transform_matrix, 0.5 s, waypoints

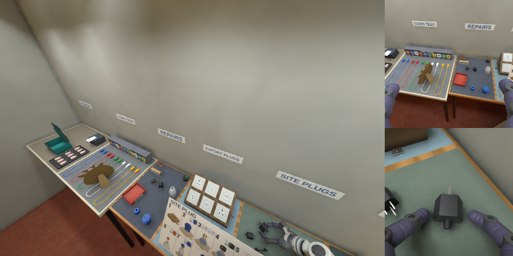R 330 -412 14, 64 28 -72, 41 -91 0, 50, tips 0 -34 146, 0 33 146. L 264 534 555, 80 -33 -50, -38 -92 0, 126, tips 0 75 146, 0 -74 147. Base. Camera 101 -8 805, 84 -9 -54, -11 -99 0
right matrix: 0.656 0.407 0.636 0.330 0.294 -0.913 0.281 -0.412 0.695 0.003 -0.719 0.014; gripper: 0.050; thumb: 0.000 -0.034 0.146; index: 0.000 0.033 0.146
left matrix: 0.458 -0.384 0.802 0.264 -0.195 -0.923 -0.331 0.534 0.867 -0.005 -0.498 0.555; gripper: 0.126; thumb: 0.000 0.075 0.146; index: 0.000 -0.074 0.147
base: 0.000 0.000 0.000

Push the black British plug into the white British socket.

right matrix: 0.663 0.384 0.642 0.332 0.279 -0.923 0.264 -0.409 0.694 0.004 -0.720 0.014; gripper: 0.032; thumb: 0.000 -0.025 0.146; index: 0.000 0.024 0.146
left matrix: 0.458 -0.384 0.802 0.264 -0.195 -0.923 -0.331 0.535 0.867 -0.005 -0.497 0.554
